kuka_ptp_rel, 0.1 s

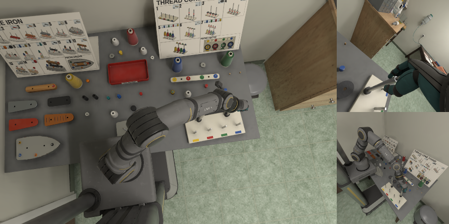R joints 56 29 -14 101 -33 23 60, 220 -487 169, 0 1 -100, -14 -99 -1, 17, tips 12 24 104, 18 54 105, 3 54 105. Torso joints 596. Base. Camera 60 -174 1095, 19 -3 -98, -15 -99 0

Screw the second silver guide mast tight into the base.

PTP_REL {A1 2.36, A2 0.07, A3 2.23, A4 -0.09, A5 1.44, A6 -0.29, A7 -3.14}
GRIP(8.6)
SET_thumb({thumb_x 0.0, thumb_y 1.0, thumb_z 0.0})
SET_index({index_x 0.0, index_y -1.0, index_z 0.0})
SET_middle({middle_x 0.0, middle_y -1.0, middle_z 0.0})
